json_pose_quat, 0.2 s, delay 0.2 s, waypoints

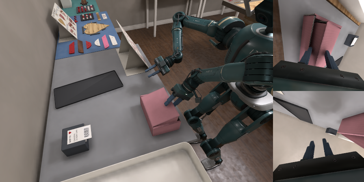R 519 -211 142, 95 14 -28, -27 82 -51, 28. L 470 30 103, 61 1 -79, 79 3 61, 44. Base. Camera 736 514 756, -13 -69 -71, -97 23 -5
{"right": {"position": [0.519, -0.211, 0.142], "rotation": [0.588, -0.278, 0.749, -0.122], "gripper": 0.028}, "left": {"position": [0.470, 0.030, 0.103], "rotation": [0.229, 0.659, 0.678, 0.230], "gripper": 0.044}, "base": [0.000, 0.000, 0.000]}

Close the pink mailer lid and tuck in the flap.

{"right": {"position": [0.548, -0.216, 0.156], "rotation": [0.483, -0.446, 0.726, -0.202]}, "left": {"position": [0.461, 0.028, 0.103], "rotation": [0.124, 0.686, 0.707, 0.120], "gripper": 0.058}}
